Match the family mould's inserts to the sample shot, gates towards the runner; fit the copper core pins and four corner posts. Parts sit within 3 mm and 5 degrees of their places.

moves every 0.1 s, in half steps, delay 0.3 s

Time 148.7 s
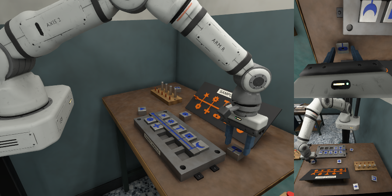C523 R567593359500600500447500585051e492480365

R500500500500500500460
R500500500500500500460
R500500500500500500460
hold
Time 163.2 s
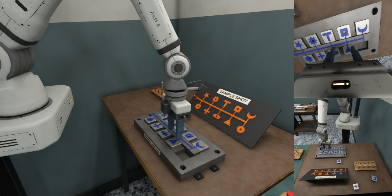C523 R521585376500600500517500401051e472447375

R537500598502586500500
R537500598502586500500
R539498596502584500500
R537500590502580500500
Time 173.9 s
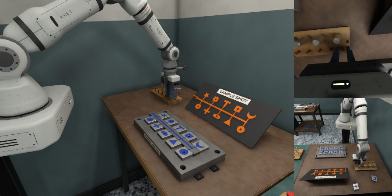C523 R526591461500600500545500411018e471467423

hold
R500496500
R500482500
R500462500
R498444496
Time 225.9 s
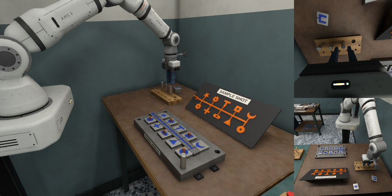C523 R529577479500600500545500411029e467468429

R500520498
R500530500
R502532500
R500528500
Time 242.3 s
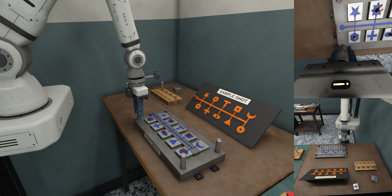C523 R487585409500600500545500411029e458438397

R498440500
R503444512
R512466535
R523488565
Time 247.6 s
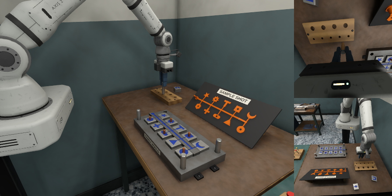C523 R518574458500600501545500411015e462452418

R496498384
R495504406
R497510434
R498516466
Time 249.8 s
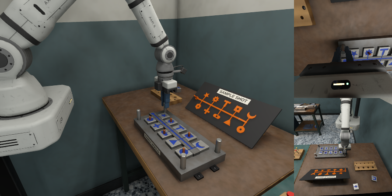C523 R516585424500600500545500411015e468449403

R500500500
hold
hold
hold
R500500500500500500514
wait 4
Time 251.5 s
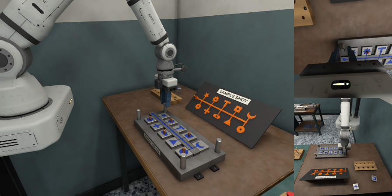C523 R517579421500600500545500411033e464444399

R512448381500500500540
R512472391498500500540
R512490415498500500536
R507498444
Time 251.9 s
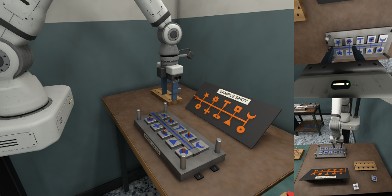C523 R519562400500600501545501411069e457434384

R503500474
R502500492
hold
hold
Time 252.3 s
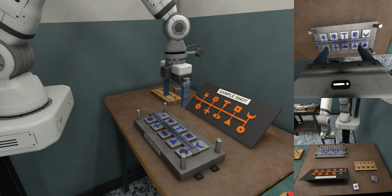C523 R521560384500600501545501411105e457434378

hold
hold
hold
hold
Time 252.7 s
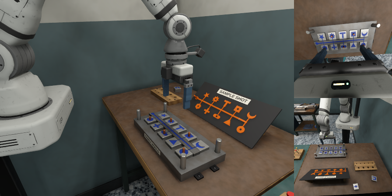C523 R521560384500600500545500411110e457434378

hold
hold
hold
hold
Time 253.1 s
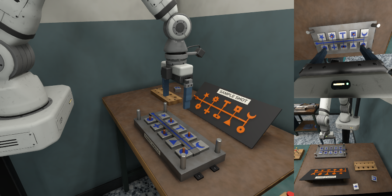C523 R521560384500600500545500411110e457434378

hold
hold
hold
hold
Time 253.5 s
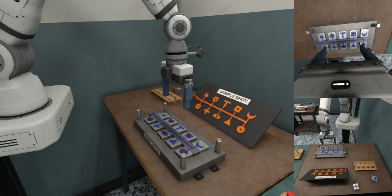C523 R521560384500600500545500411110e457434378

done
